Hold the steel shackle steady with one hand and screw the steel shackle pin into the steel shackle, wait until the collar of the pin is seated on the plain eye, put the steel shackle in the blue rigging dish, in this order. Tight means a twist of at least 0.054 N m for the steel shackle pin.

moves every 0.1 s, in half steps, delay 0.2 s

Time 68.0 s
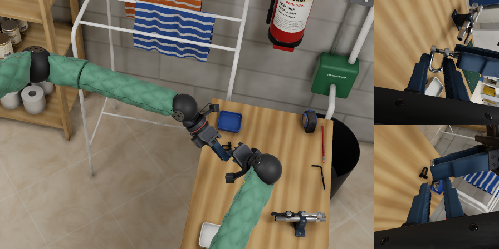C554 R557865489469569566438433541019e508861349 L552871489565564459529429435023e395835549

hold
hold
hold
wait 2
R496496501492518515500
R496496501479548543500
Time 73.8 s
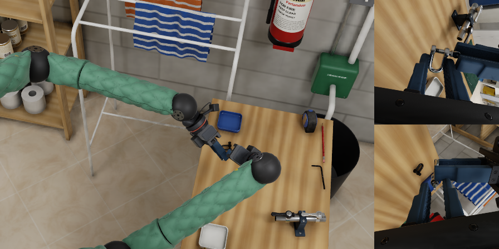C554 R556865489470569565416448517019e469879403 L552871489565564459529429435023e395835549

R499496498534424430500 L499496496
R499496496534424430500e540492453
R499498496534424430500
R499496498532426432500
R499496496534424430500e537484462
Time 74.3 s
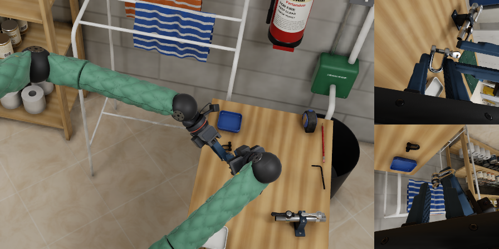C554 R556865489469570564419516444019e479880388 L552871489565564459529429435023e395835549

R499496496534424430500
R499496498534424430500
R499496498534424430500e531482472
R498496499534424430500
R498496499534424430500
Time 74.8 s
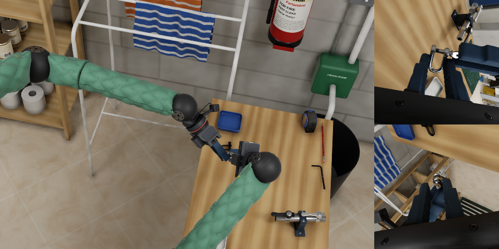C554 R556865489470571564491565424019e488878375 L552871489565564459529429435023e395835549

R499496498534424430500e527480478
R498498499534424430500
R498496499533422428500e523480485
R499496496532424430500
R498496499532424432500
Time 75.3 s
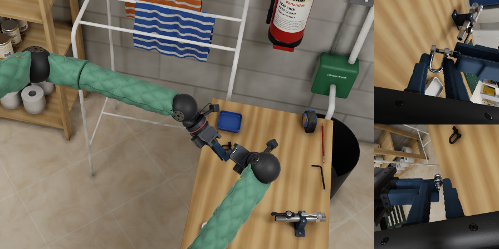C554 R556865489471571565583552480019e494874365 L552871489565564459529429435023e395835549

R499496498534424430500e520480490
R498496499532424430500
R498498499533422428500
R498496499534424430500e518482497
R498496501532424430500
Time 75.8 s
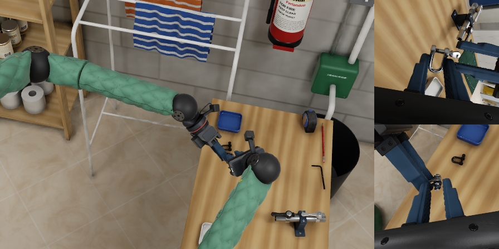C554 R556865489471571565583485554019e500870358 L552871489565564459529429435023e395835549

R498496501532424430500
R499494498532426430500e513484502
R498496499532424430500
R496496501533422428500
R498496499531424428500e514484504
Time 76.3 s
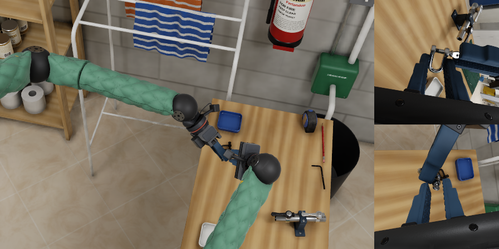C554 R557865489471570565513435575019e504866353 L552871489565564459529429435023e395835549

R498496499526434440500
R498496501517460464500
hold
hold
R496496499500502500481
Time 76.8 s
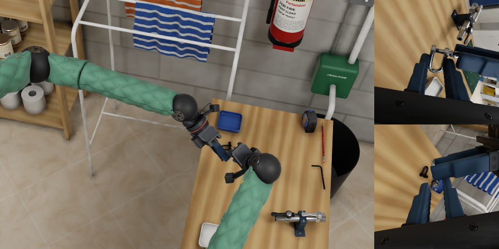C554 R557865489471570565435435540019e507863351 L552871489565564459529429435023e395835549

hold
hold
R498496501
hold
hold
R498496499501500502500
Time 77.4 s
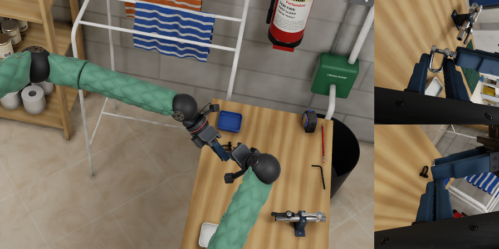C554 R557865489471570565436435541002e506863350 L552871489565564459529429435023e395835549

R498496499490522522500
R498496501477554550500
R498496501471570565500e488510531
R498498499469576572500
R498498499468576570500
R498498501469576572500e488510531
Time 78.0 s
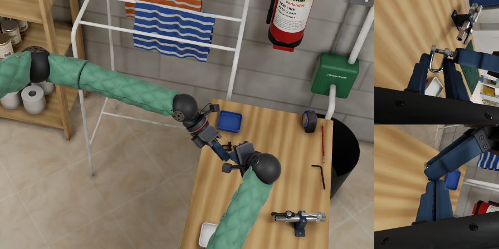C554 R557865489471570565477429566002e505864352 L552871489565564460529429436023e395835549

R498496501468576570500
R498496499469576572500e487512533
R498496499469578572500
R498498499469576572500e485512535
R498496499468576570500
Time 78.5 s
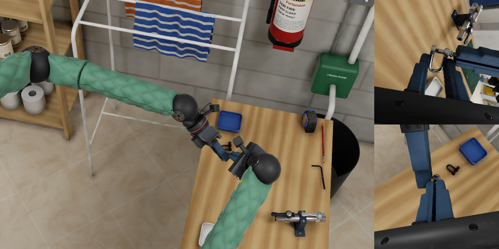C554 R557865489471570565568467566002e501868356 L552871489565564459529429435023e395835549

R498498499467576572500
R498496499468574570500e484508538
R498496499466576570500
R496496501468576570500e483508540
R498496499468576570500
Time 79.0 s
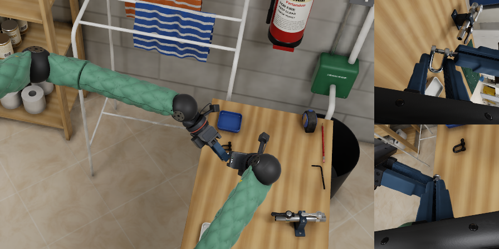C554 R557865489471570565592538500002e496873362 L552871489565564459529429435023e395835549

R496496499469576572500e480508545
R496496499469576572500
R496496499468574570500
R498496499468574570500e479504550
R498496499469576572500
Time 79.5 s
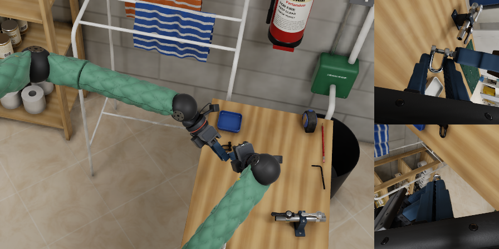C554 R557865489471570566525572435002e490877370 L552871489565564459529429435023e395835549

R496496501469576572500
R498496501467576572500e478498554
R498496499469574572500
R496496499469576573500
R498494499471574571500e473494558
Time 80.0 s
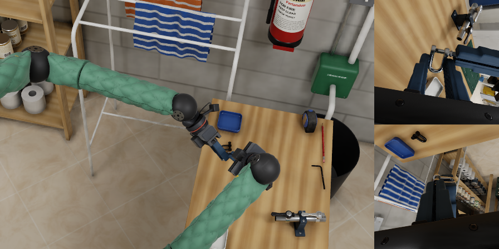C554 R557865489472570565442541430002e482880381 L552871489565564459529429435023e395835549

R498494499469576572500
R498496501468574570500e474488562
R498496501470574569500
R498496499470576569500e471482567
R498494499478552548500
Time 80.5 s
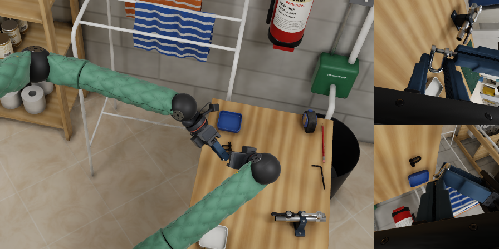C554 R557865489471570565407464497002e473881396 L552871489566564460529429436023e395835549

R496494499491520519500
hold
L501500496502500499500
L501498496
R498494499502498499517
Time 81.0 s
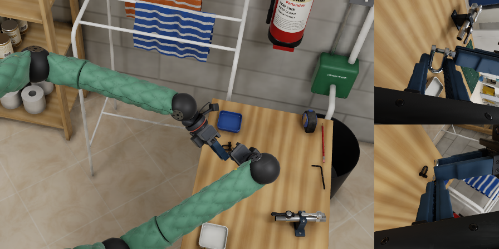C554 R556866489471570565432437538002e467879405 L552871489565564459529429436023e395835549

hold
hold
hold
hold
hold
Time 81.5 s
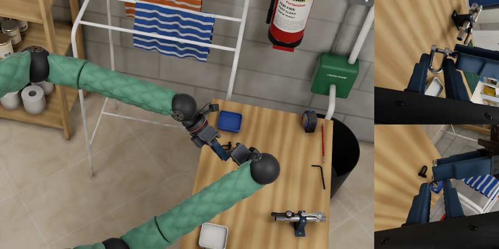C554 R556865489471570565432437537019e467879405 L552871489566564460529429435023e395835549

hold
R499496498508476479500e520492490
R499496498523446450500
R501498496531428433500
R501498496532424430500e545498445
R501496496534422430500
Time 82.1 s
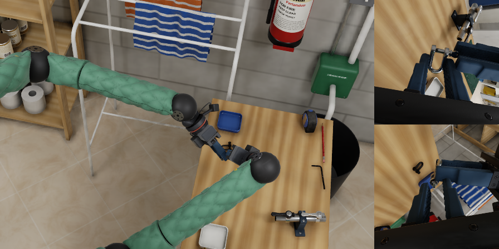C554 R556865489471570565412454510019e470880402 L552871489566564460529429435023e395835549

R499496496532424430500
R499498496532426430500e539490453
R499498498532426430500
R498496499532424430500e536486460
R499496496532424430500
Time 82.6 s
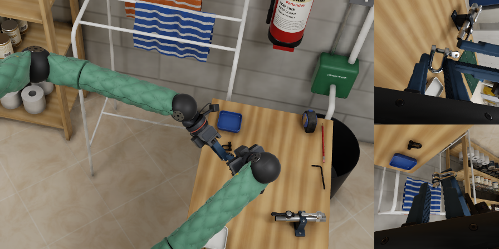C554 R556865489471571565424523440019e480880386 L552871489566564460529430435023e395835549

R499496496534422430500e536484465
R499496496532424430500
R498496499532424430500e530480473
R499496498534424430500
R499496498532424430500
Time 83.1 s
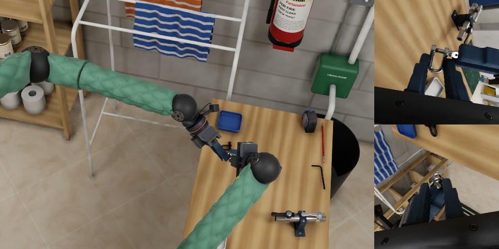C554 R556865489471571564511569429019e488878373 L552871489566564460529430435023e395835549

R499496498531424428500e528480481
R499496498532424430500
R498498499532424432500
R498496499533422428500e523478487
R498496499532424430500
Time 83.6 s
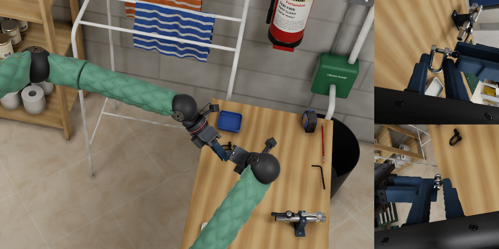C554 R557865489471571565587547487019e495874364 L552871489566564460529430435023e395835549

R498496499531422428500e519480493
R499496498531424428500
R498496499532424430500
R498496499532422430500e518480497
R498496499532424430500
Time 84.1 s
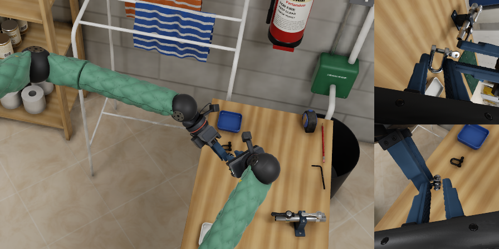C554 R557865489472570565578478558019e500869357 L552871489566564460529430435023e395835549

R498496501532426430500
R498496499532426430500e513484502
R498496499532424430500
R498498501531424428500
R498496501530426431500e512484505
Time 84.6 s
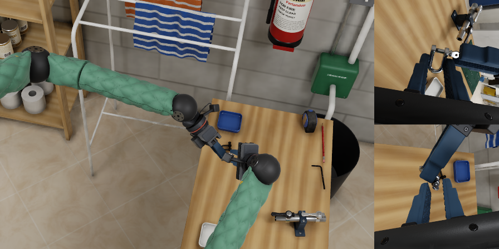C554 R557865489471570566492430571019e504865352 L552871489566564460529430435023e395835549

R498496499521448450500
R498496499508478479500
hold
hold
R496496501500500500481
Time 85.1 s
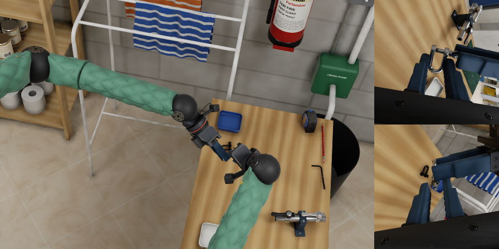C554 R557865488472570565435436541019e507863350 L552871489566564460529430435023e395835549

hold
hold
hold
hold
hold
R498496501499502502500
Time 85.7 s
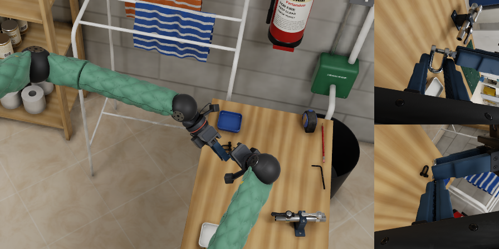C554 R557865489472570565435436541002e507863350 L552871489566564460529430435023e395835549

R498496501490524522500
R496496501479554550500
R496496499471572565500e487512529
R496496501468576570500
R496496501471576571500
R498496501471578571500e486512531
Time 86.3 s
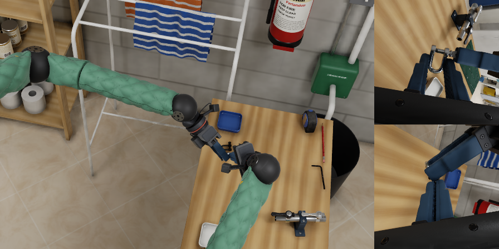C554 R557865488472571565476429567002e505864351 L552871489566564460529430435023e395835549

R498496501470576569500
R498496499469576572500
R498496499469576572500e485512535
R496496501470576569500
R496496501469576567500
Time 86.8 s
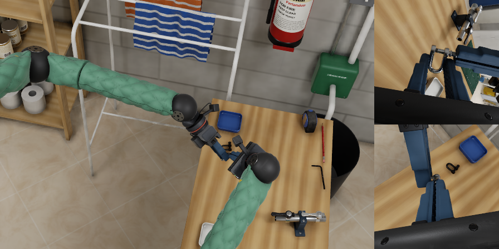C554 R557865489472571564568468565002e502868356 L552871489566564460529430435023e395835549

R496496501469576567500e484510538
R498496501470576569500
R498496499469578572500
R498496499470576569500e481508541
R498496499468578570500
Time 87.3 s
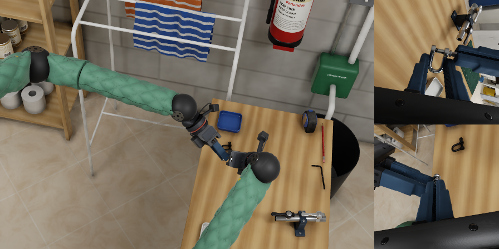C554 R557865489472571564595531507002e497872362 L552871489566564460529429435023e395835549

R496496501468576570500e480508547
R498496501468576570500
R498496501469578572500e477506548
R498496499471576571500
R496496499471576571500
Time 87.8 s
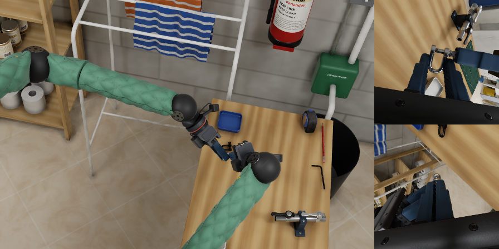C554 R557865489471571564527570434002e490877371 L552871489566564460529429435023e395835549

R498496501468576570500e476502553
R498496501468576570500
R498496501469576572500
R498496499470576569500e472498556
R498496499470576569500
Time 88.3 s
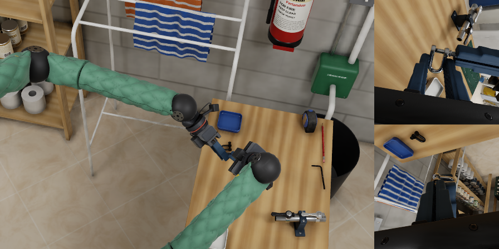C554 R557865489471571564434534433002e482880382 L552871489566564460529430435023e395835549

R498496501471576571500
R498496501469578572500e472490562
R498496499468578570500
R498496499470574569500e473482564
R498496499480552547500
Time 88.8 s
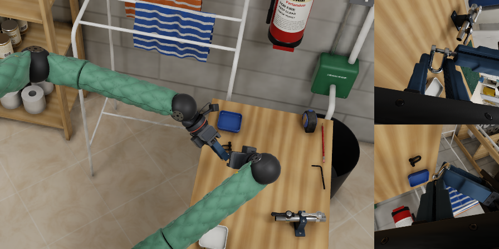C554 R557865489471570565407464498002e472881396 L552871489566564460529429435023e395835549

R498496501491520519500
R498494499499504504500
hold
R498496499502498499517
hold
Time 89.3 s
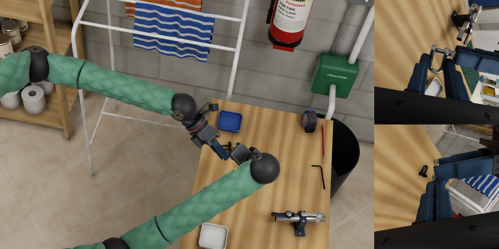C554 R557865489472570565432437538002e467879405 L552871489566564460529429435023e395835550

hold
R499496498500500500500
hold
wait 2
R499496498510476478500
R499496498523444450500
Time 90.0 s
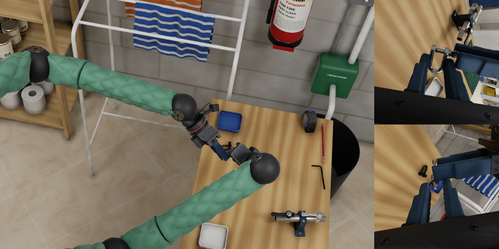C554 R556865489471570565432437538019e467879406 L552871489566564460529429435023e395835549

R500498494529428435500e542500450
R498498494531424433500
R499496496532424430500
R499496496532424430500e542490450
R499498496532424432500
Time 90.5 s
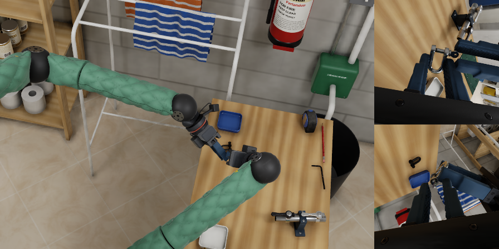C554 R556865489470570564405473485019e474880395 L552871489566564460529430435023e395835549

R499496498532422430500
R499498498532424432500e537484462
R499496496532424430500
R499496498532426430500e533484470
R499496498534422430500
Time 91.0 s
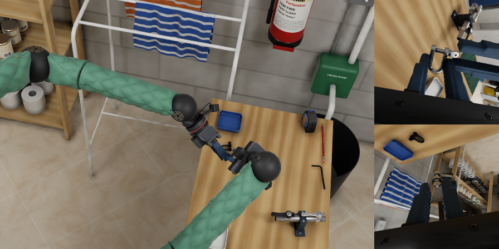C554 R556865489470571564446543427019e484879380 L552871489566564460529430435023e395835549

R498496499532422430500
R499496498532424430500e530478475
R499496496532422430500
R497498497532424430500e526480482
R498496499532424430500
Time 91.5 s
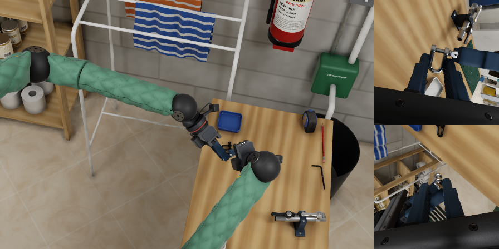C554 R557865489471572564540569440019e492876369 L552871489566564460529430435023e395835549

R498496499532422430500
R499496498532422430500e522480489
R499496498532424432500
R496496501531424433500
R498496501532422430500e519478493
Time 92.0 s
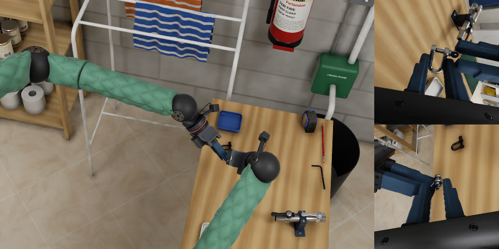C554 R557865489472572564596527512019e498871361 L552871489566564460529430435023e395835549

R498496499531422428500
R498496499530424431500e515482496
R498496499531424433500 L498496499
R498496501532422430500
R499498498532424430500e513484501
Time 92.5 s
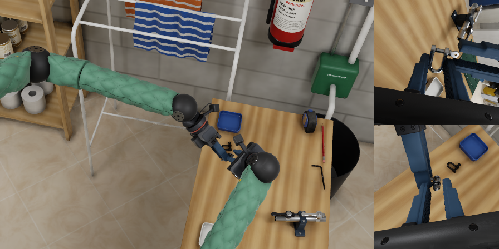C554 R557865489472571564557459571019e502867355 L552871489566564460529430435023e395835549

R498496499532422430500
R496496499531422428500
R498494501530424431500e514484504
R498496501522446452500
R498498501508476479500
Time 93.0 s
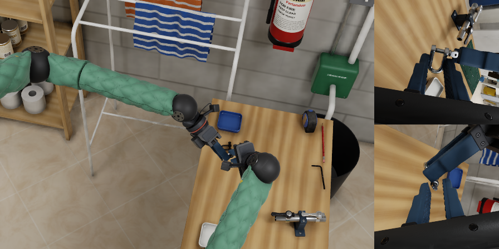C554 R557865489472571565462430560019e506863350 L552871489566564460529430435023e395835549

hold
R496496499
R496496499500500500481
R498496499
hold
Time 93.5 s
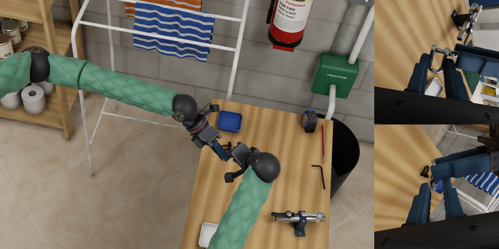C554 R557865489472571564435436541019e507862350 L552871489566564460529430435023e395835549

R498496499
hold
hold
R498496499501502502500
R498496499492524521500
R498496499477554550500e491506528
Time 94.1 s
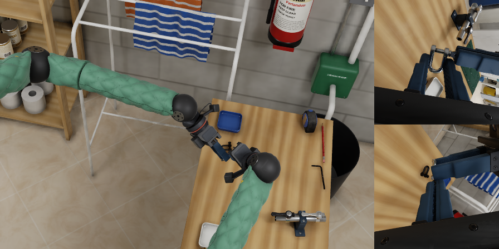C554 R557865489472571565435436542002e507862350 L552871489566564460529430435023e395835549

R498496499469572567500
R498496501469574567500
R498496499468578570500e490510530
R498494499468576570500
R498496501470576569500
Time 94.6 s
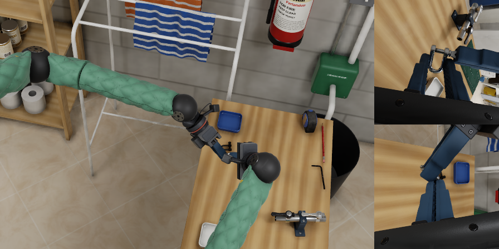C554 R557865489472571564505434575002e505864352 L552871489566564460529430435023e395835549

R496496501470576569500e485512534
R498496499469576572500
R498496499470576569500
R498496499470576569500e485512534
R498496499468578570500
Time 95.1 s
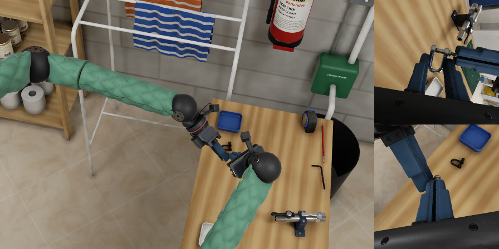C554 R557865489470571564585489552002e501868357 L552871489566564460529430435023e395835549

R496496501466578570500e484510538
R498496499468576570500
R498496499469576572500e480510539
R498496499469578572500
R498496499468574570500
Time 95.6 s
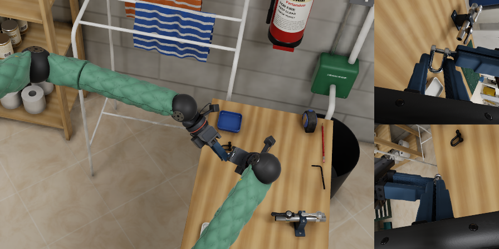C554 R557865489470570565581555477002e496873363 L552871489566564460529429435023e395835549

R498496499469576572500e479508543
R498496499469574567500
R498496501468578570500e477508548
R498494501468576570500
R498494499468576570500
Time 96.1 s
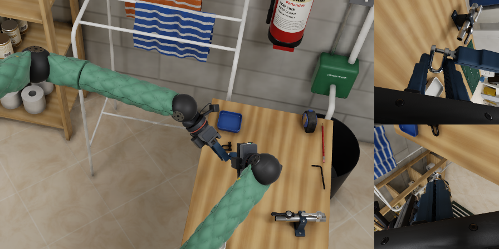C554 R557865489471570565497567426002e489877371 L552871489566564460529430435023e395835549

R498496499470576569500e475502551
R498496499471576571500
R498496499471576571500
R498496499469576572500e475496557
R498496499468574570500
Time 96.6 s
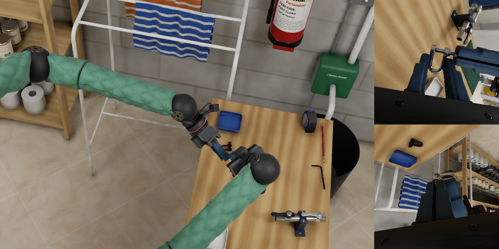C554 R557865489472570565421522442002e481880382 L552871489566564460529430435023e395835549

R498496501468574570500
R498496499471570565500e476488559 L499498498
R498496499475564557500
R498494499477554550500e474482562
R498494499487530529500
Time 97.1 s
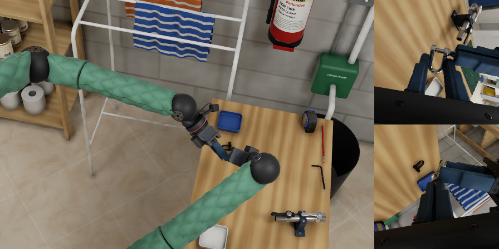C554 R557866489472571565415450518002e472881397 L552871489566564460529429435022e395835549

R496494499496510509500
hold
R499494496
R499494498502498499517
hold
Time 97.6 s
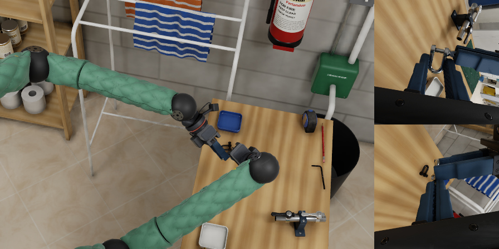C554 R556865489472571565431438538002e467880405 L552871489566564459528429435022e395835550

hold
hold
hold
R499498496
R499498496503492495500
R499496496514466469500
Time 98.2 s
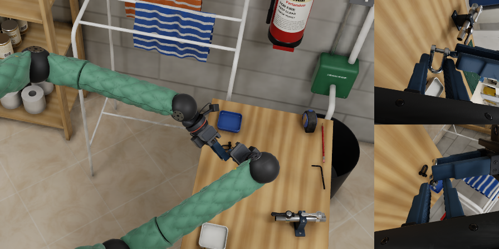C554 R556865489472571565431438538019e467880405 L552871489566564460529430435022e395835549

R499496498524440445500e536498458
R499498496530428437500
R499496496531428435500
R499498496529430435500e539494453
R497496497529428435500
